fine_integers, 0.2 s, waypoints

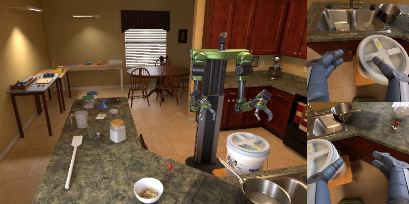R 558 -229 1163, 77 0 -64, 0 -100 0, 70, tips 0 -44 146, 12 43 147, -12 43 147. L 557 230 1162, 77 1 -64, 1 -100 0, 70, tips 0 45 146, 12 -42 147, -12 -43 147. Base. Camera 2052 -714 1859, -94 3 -35, 3 100 1
55755,-22942,116260,-28453,10,-13277,6954,0,-4388,14552,1152,4264,14693,-1151,4288,14679,55725,22975,116250,-28399,-68,-13327,7033,0,4463,14551,1152,-4244,14661,-1151,-4318,14667,0,0,0

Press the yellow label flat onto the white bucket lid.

done
